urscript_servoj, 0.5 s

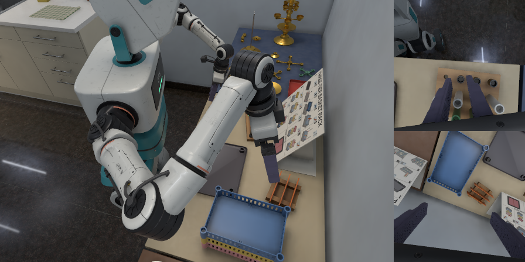R joints 116 57 -80 103 -79 107 -132, 455 -290 452, 26 1 -97, 0 100 1, 128. L joints 90 71 -110 116 90 -83 40, 315 342 120, -24 2 -97, 7 100 0, 30. Torso joints 388. Base. Camera 316 -692 969, -6 68 -73, 100 3 -5
servoj([2.0289, 0.9959, -1.3937, 1.7934, -1.3784, 1.8696, -2.3035]) # right
rq_move(0) # right
servoj([1.5695, 1.2464, -1.9152, 2.0274, 1.5777, -1.4499, 0.7022]) # left
rq_move(196) # left
set_torso([0.388])
set_base([0.000, 0.000, 0.0000])

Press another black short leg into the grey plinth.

servoj([1.4154, 1.1598, -1.9813, 1.9132, 1.4771, -1.2633, 0.6985]) # left
